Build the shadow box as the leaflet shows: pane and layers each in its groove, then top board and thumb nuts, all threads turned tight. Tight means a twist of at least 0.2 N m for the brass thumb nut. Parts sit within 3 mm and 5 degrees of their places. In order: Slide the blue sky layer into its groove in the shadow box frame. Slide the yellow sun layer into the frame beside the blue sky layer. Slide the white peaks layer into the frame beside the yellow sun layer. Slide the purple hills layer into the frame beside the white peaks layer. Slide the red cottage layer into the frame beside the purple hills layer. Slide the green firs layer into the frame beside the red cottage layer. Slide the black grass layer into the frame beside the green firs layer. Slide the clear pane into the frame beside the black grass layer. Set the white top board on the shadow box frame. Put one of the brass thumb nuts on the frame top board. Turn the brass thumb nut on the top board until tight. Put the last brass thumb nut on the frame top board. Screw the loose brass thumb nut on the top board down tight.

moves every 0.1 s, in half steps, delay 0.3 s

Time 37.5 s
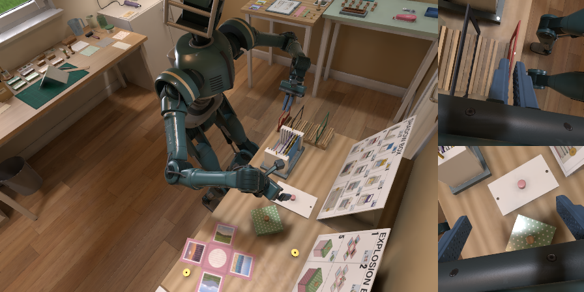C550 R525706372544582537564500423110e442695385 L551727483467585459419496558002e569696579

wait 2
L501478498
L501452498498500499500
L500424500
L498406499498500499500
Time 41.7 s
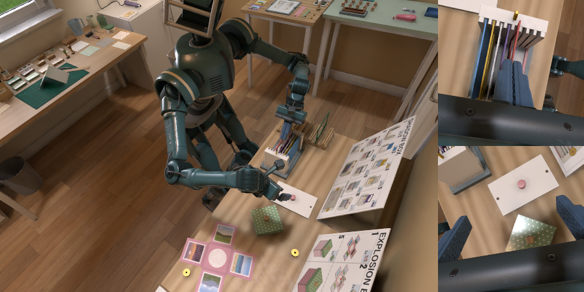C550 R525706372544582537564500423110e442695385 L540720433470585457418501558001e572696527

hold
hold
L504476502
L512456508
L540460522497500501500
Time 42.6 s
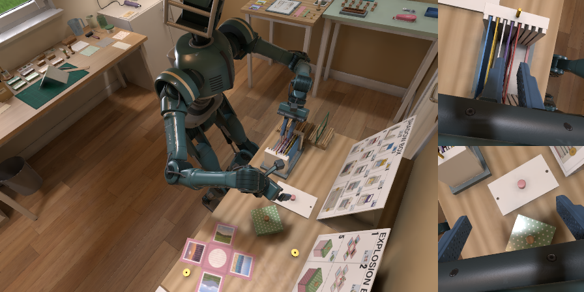C550 R524706372544582537564500423110e442695385 L546715436470585456418501558018e575693532

L595500548495500502500
L594500550493500501500
L590500548
L574500540496500500500
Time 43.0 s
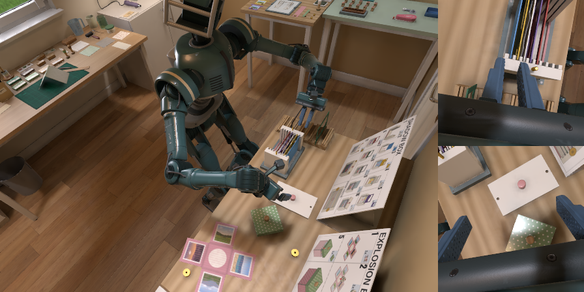C550 R524706372544582537564500423110e442695385 L567714447469582453418503558018e577692545

L554500527
L529502514
L507500504500500500500
hold
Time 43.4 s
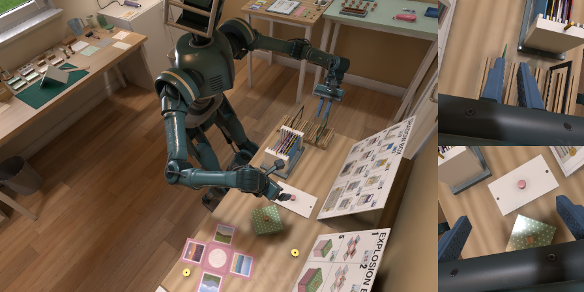C550 R525706372544582537564500423110e442695385 L586714456469580449418504557018e577691551

hold
hold
L500520500
L498538499
L499540497
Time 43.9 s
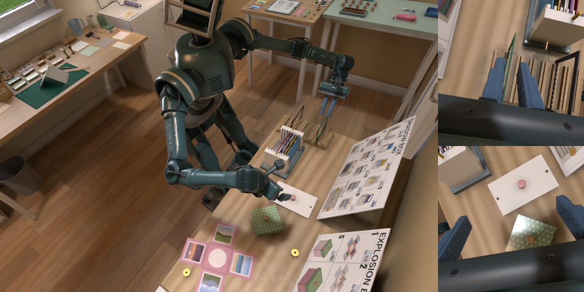C550 R524706372544582537564500423110e442695385 L588714457469580449418504557018e577690552

L501530498
L500516500
L500506500
hold
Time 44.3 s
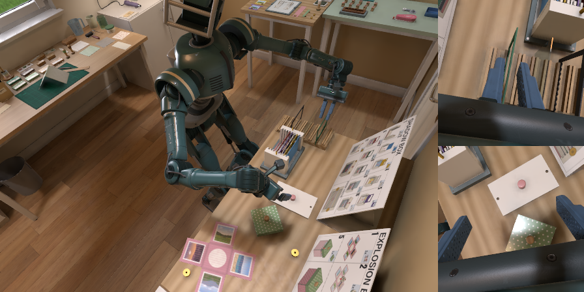C550 R525706372544582537564500423110e442695385 L588721457469580449418504557018e576694552

L500500500499500502482
hold
hold
hold
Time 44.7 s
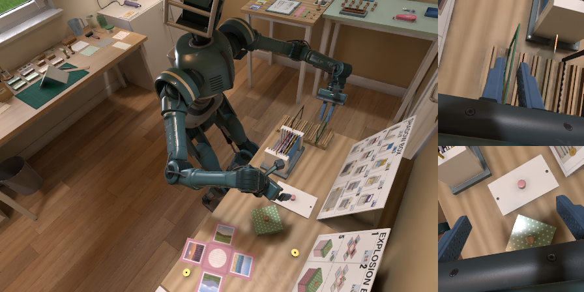C550 R524706372544582537564500423110e442695385 L588723457469580449418504557018e576694552

hold
hold
L500478500
L499454502
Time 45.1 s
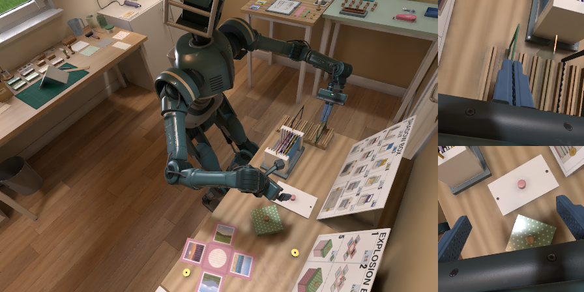C550 R524706372544582537564500423110e442695385 L588723457468580449418504557001e576694552

L499428502502500501500
L496408498
L491398495503502504500
L479400489503502504500
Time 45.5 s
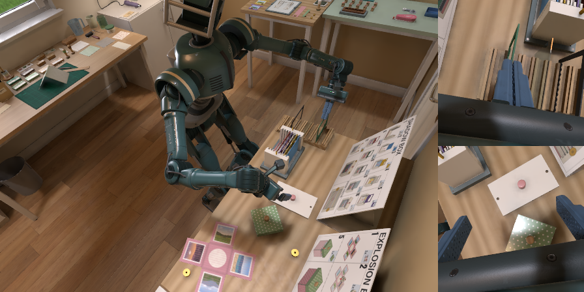C550 R525706372544582537564500423110e442695385 L588716457468580449418504557001e578690551

L452424476504500502500
L425454462504500500500
L411482455
L405498452504500497500
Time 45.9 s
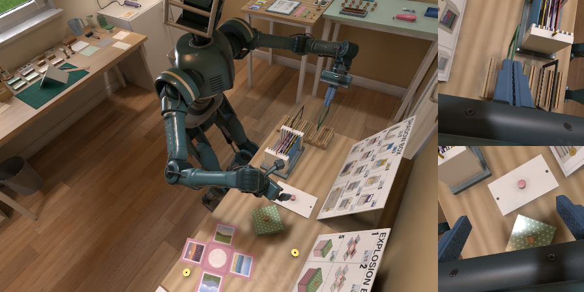C550 R525706372544582537564500423110e442695385 L584695455467580451418501558001e580681545

L403508453
L403508453503500499500
L404508451503500499500e487508442
L407508453504500497500
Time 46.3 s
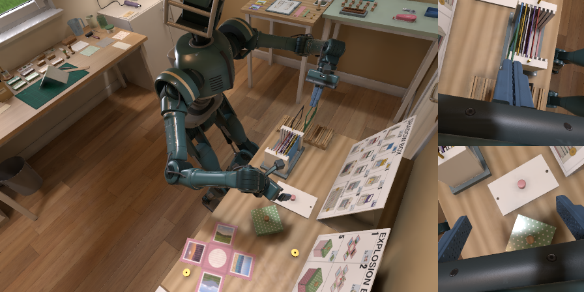C550 R525706372544582537564500423110e442695385 L564691446468582453418501558001e579681537

L423506461
L445502472501500498500
L471502487
hold
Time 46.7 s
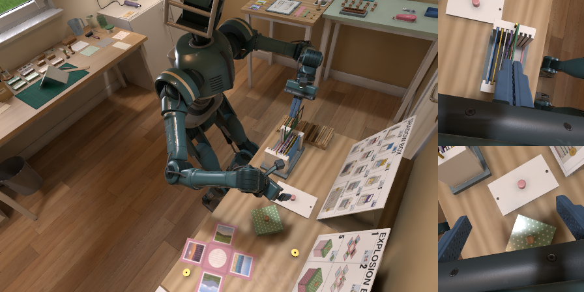C550 R524706372544582537564500423110e442695385 L543693436469584455418500558001e576681524

L500500500
hold
hold
hold
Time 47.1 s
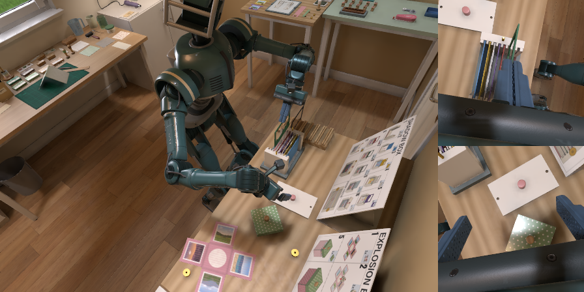C550 R525706372544582537564500423110e442695385 L538693433469584455418501558001e575681522

hold
L498514499
L496528496
L496530496
L497528496
L500532500497500501500
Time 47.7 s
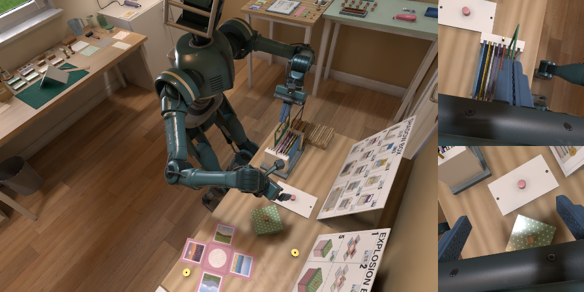C550 R524706372544582537564500423110e442695385 L537695433469584455418501558001e575683522

L503536504496500504500
L505544507493500505500
L506552510490498506500
L503562508
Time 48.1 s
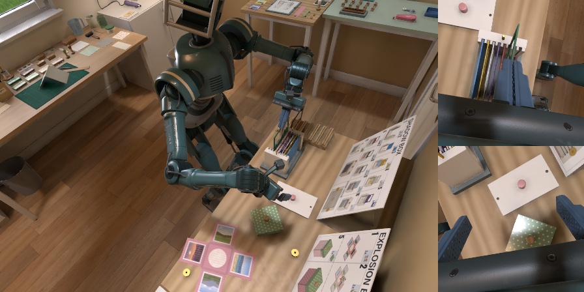C550 R524706372544582537564500423110e442695385 L537702433468583454419501558001e574687524

L501570503
L500560500
L502540501500500500517
L502520501
